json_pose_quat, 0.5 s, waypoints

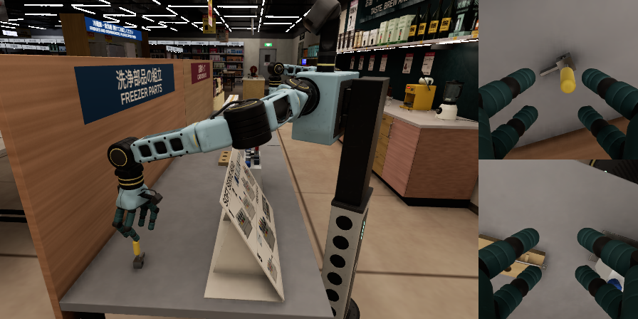R 382 -276 1121, 0 0 -100, -76 65 0, 30, tips 19 -23 131, 19 23 131, -19 23 131, -19 -23 131. L 323 631 940, 0 -2 -100, -12 99 -2, 37, tips 19 27 131, 19 -26 131, -19 -26 131, -19 26 131. Base. Camera -246 1009 1375, 51 -79 -34, -84 -55 2
{"right": {"position": [0.382, -0.276, 1.121], "rotation": [0.001, -0.419, 0.908, 0.000], "gripper": 0.030, "thumb": [0.019, -0.023, 0.131], "index": [0.019, 0.023, 0.131], "middle": [-0.019, 0.023, 0.131], "ring": [-0.019, -0.023, 0.131]}, "left": {"position": [0.323, 0.631, 0.940], "rotation": [0.001, -0.061, 0.998, -0.009], "gripper": 0.037, "thumb": [0.019, 0.027, 0.131], "index": [0.019, -0.026, 0.131], "middle": [-0.019, -0.026, 0.131], "ring": [-0.019, 0.026, 0.131]}, "base": [0.000, 0.000, 0.000]}

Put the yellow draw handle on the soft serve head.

{"right": {"index": [0.019, 0.024, 0.131], "middle": [-0.019, 0.022, 0.131]}, "left": {"position": [0.322, 0.639, 0.934], "rotation": [0.002, -0.064, 0.998, -0.002]}}
